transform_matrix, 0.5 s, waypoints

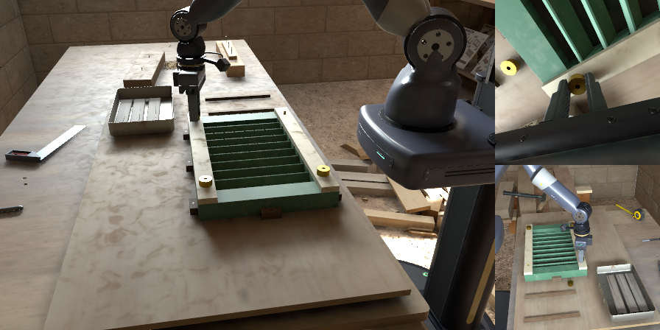R 546 -210 96, 0 0 -100, 22 98 0, 23. Base. Camera 564 835 520, -13 -87 -48, -99 15 0
matrix: -0.976 0.217 -0.003 0.546 0.217 0.976 0.004 -0.210 0.004 0.003 -1.000 0.096; gripper: 0.023
base: 0.000 0.000 0.000

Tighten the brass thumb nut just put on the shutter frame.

matrix: -0.995 0.102 -0.005 0.547 0.102 0.995 0.003 -0.210 0.006 0.003 -1.000 0.096; gripper: 0.038
